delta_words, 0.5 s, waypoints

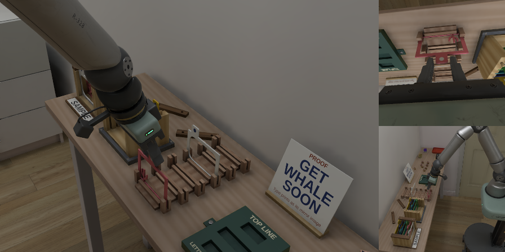R -63 499 621, 27 94 20, -58 0 81, 32. Camera 612, 1 57 82, 100 -2 0

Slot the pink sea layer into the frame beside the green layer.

R down 7 near 1 tipaway 0
